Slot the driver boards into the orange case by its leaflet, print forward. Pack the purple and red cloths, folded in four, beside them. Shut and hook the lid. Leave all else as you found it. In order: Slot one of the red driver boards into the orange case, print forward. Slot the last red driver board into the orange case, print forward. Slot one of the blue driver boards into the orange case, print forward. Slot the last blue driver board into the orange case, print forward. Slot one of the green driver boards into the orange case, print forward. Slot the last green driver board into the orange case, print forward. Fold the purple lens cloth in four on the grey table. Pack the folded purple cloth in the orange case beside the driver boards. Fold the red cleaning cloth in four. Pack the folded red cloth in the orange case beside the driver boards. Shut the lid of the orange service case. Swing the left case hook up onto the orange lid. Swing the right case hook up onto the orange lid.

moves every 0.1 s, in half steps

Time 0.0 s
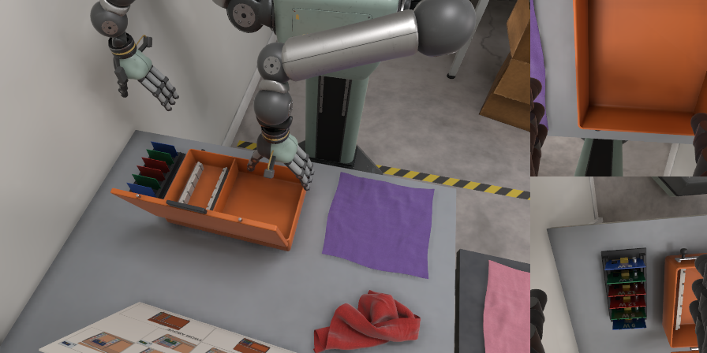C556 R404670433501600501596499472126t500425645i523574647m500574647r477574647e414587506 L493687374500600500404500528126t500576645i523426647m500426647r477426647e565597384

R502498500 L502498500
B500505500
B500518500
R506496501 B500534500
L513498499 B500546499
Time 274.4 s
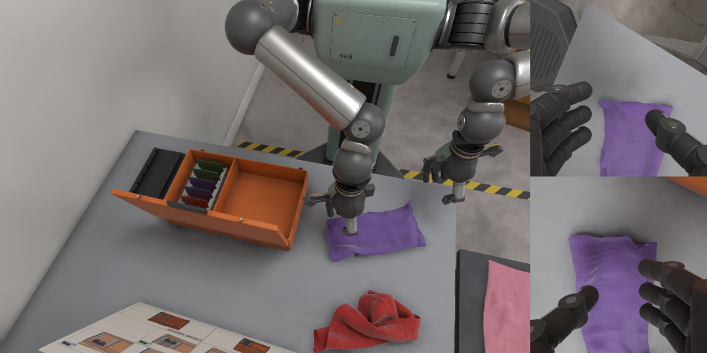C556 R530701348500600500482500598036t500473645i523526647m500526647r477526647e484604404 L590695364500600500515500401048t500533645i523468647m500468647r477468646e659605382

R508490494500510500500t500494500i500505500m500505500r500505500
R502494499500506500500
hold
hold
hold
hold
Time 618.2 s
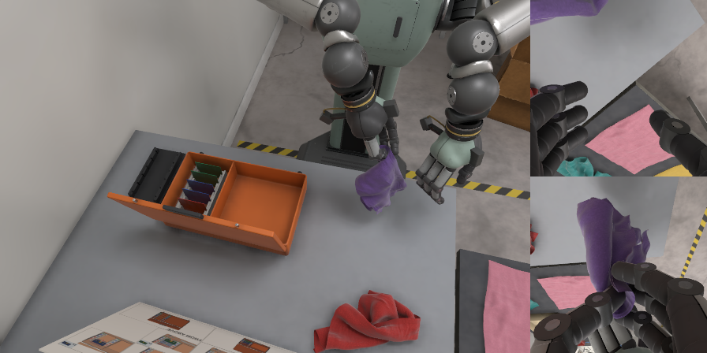C556 R549658366541591488528500596000t500497643i523504644m500513647r477501644e473591439 L584674353508598481592500540055t500537645i523465647m500465647r477465647e639583406

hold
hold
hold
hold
L501498502t500503500i500497500m500497500r500497500
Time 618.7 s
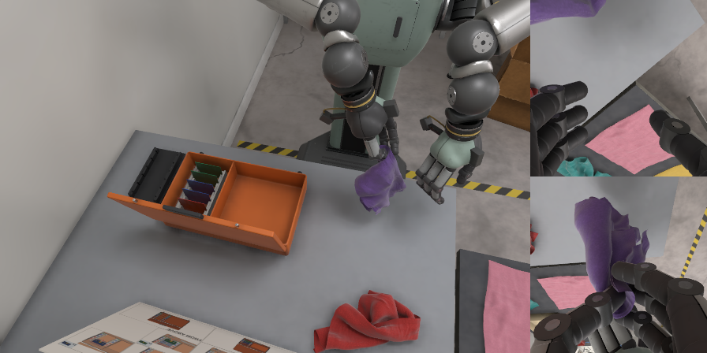C556 R549658366541591488528500596000t500497643i523504644m500513647r477501644e473591439 L584674353508598481592500540055t500537645i523464647m500464647r477464647e639583406

R500496502500502500500 L501496502500502500500
R500494500500506500500 L503494503498506500500t500502500i500498500m500498500r500498500
R500494500500508500500 L505494505496508499500
R500494500501510502500 L509494506494510499500
R500492498501512502500 L509494506494514499500
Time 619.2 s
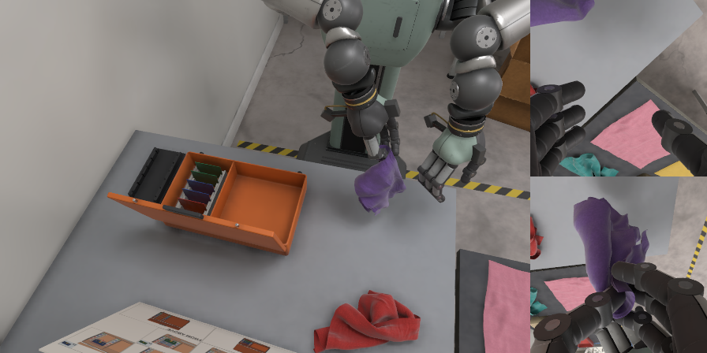C556 R549656366539591486535500594000t500497643i523504644m500513647r477501644e474591439 L586673353508597477594500533060t500539645i523462647m500462647r477462647e641583407

R501490496501514502500 L511492507494516501500e524508502
R501488494501516502500 L511490507492520500500e533516498
R501488494501518502500 L513490507490522500500
R499488494501520502500 L512492509490522498500
R499488494501520502500 L508492510490522498500
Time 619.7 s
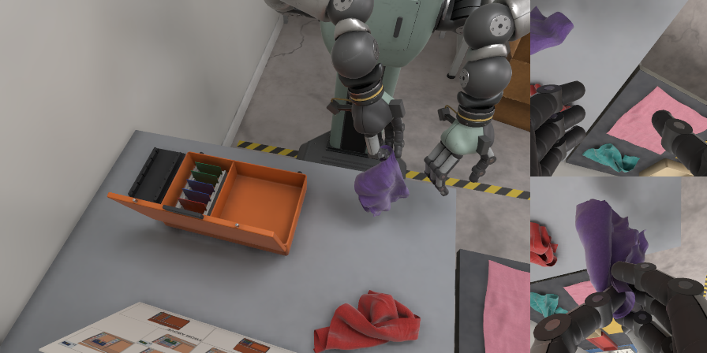C556 R549654363534592481550499587000t500497643i523504644m500513647r477501644e477589439 L589671354503595469599501514060t500539645i523462647m500462647r477462647e649584409

R499488494501520502500 L508494508490522498500
R501490494501520502500 L508494508490522500500e532514503
R501490494501520502500 L506496508490522500500e536524496
R500492492501520502500 L506498510490524498500e531522499
R500494492501520504500e525492498 L504498509490524498500
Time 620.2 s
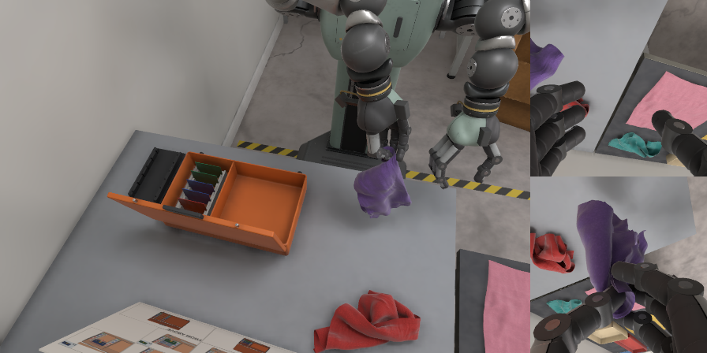C556 R549652360528593477565499576000t500497643i523504644m500513647r477501644e482588439 L591671356497592460600500492060t500539645i523462647m500462647r477462647e658588411

R499494494501520504500e525490498 L502496509487522501500
R501492494501520502500 L502498511486520505500
R499496494502520500500 L502500511488520507500e547538503
R500498492500520500500 L500502508488520507500e550550497
R500498492500520500500 L498502508488520507500
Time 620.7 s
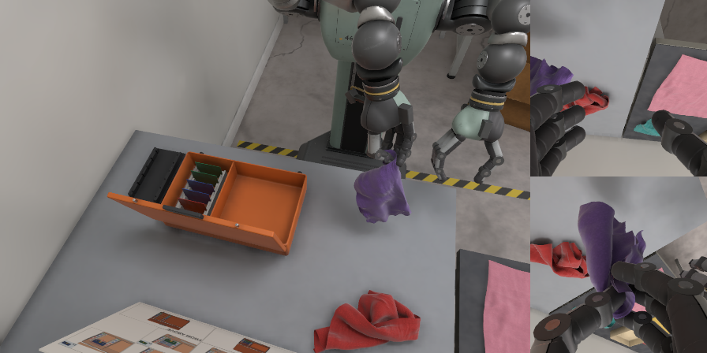C556 R550651358521594473578500562000t500497643i523504644m500513647r477501644e487586438 L591671357484586451596503473060t500539645i523462647m500462647r477462647e670596413

R499498494500520500500 L496502509488520507500
R499496496500520500500 L495502511488520507500e542548504
R499496494498520500500 L495504511488520507500e543558502
R500498492498520500500 L496506509488520507500e540554505
R500500492500520500500 L494508509486522507500
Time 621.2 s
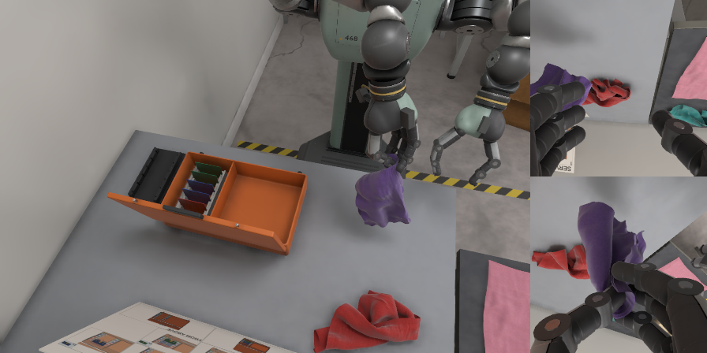C556 R550651355516594469589500546000t500497643i523504644m500514647r477501644e490586437 L589672359468578446589505455060t500539645i523462647m500462647r477462647e682608415

R500498492500520500500 L491506510486522507500
R500496492500520500500 L491508512488520507500
R499496494500520500500 L491508512488520507500
R499498494500520500500 L489510510488520507500
R500498492500520500500 L489510510486520507500
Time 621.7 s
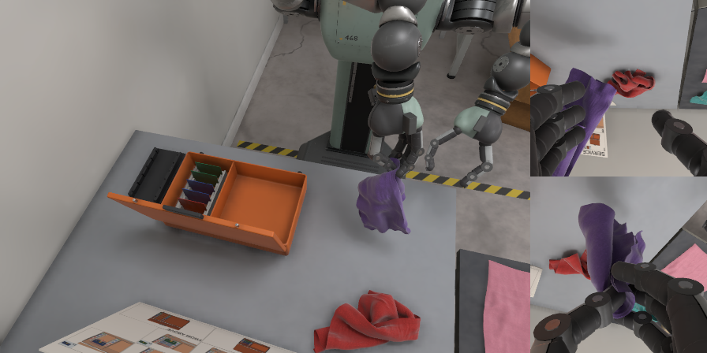C556 R550651352510594467596500529000t500497643i523504644m500514647r477501644e496587435 L587675361453569445579504438060t500539645i523462647m500462647r477462647e691621419

R500498492500520500500 L488510509486520507500
R499498494498520500500 L485512511488520507500
R499498494498518500500 L485512511490520506500
R499498496500516500500 L487510511491516504500
R499498496500514500500 L488508509493514504500
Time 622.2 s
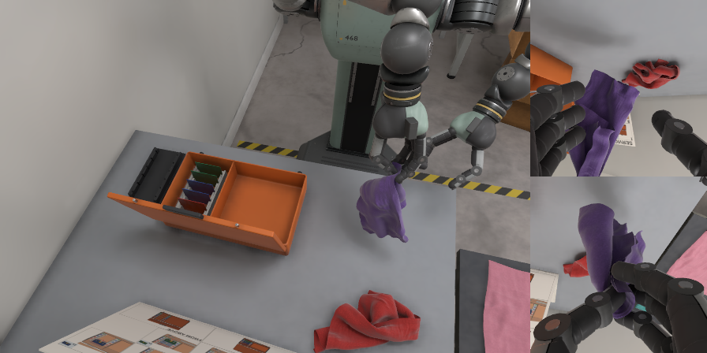C556 R550650349504594466599500512000t500497643i523504644m500514647r477501644e501587433 L583678364441561447567501426060t500539645i523462647m500462647r477462647e697632424

R499498498500510500500 L490506506493512504500
R500498498500508500500 L493506504495508503500
L495502505497504503500
R498498501500504500500 L495500505498504501500
hold
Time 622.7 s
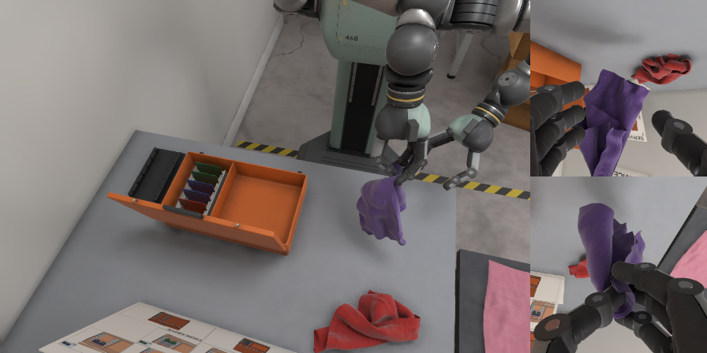C556 R550650349502594466600500506000t500497643i523504644m500514647r477501644e504588433 L582679364436558449562500422060t500539645i523462647m500462647r477462647e698636426

hold
hold
hold
hold
hold
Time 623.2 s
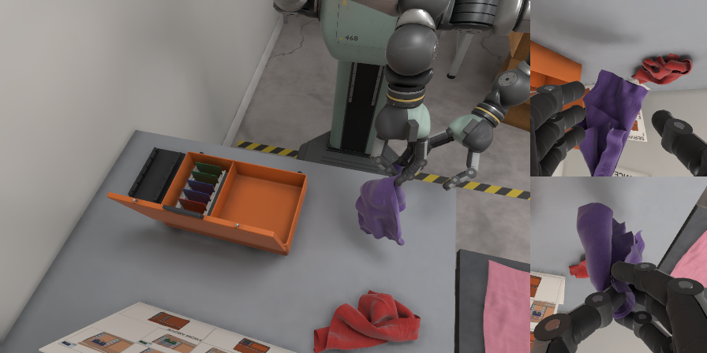C556 R550650348502594466600500506000t500497643i523504644m500514647r477501644e504588433 L582679364436558449562500422060t500539645i523462647m500462647r477462647e698636426

hold
Lt500504501i500493501m500496501r500493501
Lt500515503i500473501m500485502r500474501
Lt500526503i500451492m500473502r500455495
Lt500529500i500453488m500470499r500450486
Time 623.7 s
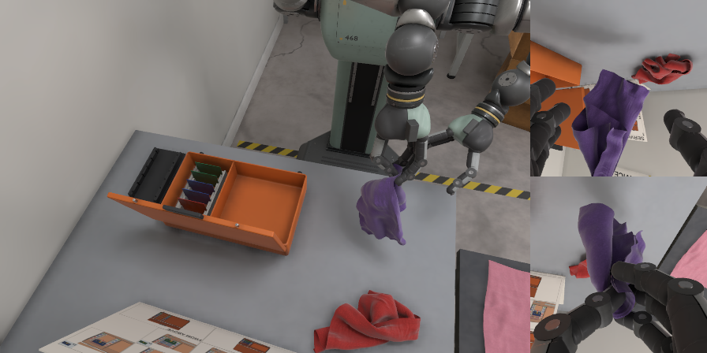C556 R550650348502594466600500506000t500497643i523504644m500514647r477501644e504588433 L582679364436558449562500422096t500556648i523427646m500443649r477429647e698636426

Lt500525497i500466486m500478497r500462483
Lt500514497i500482489
Lt500508498i500490493m500495499r500488491
Li500493494r500494496
Lt500502499i500495496
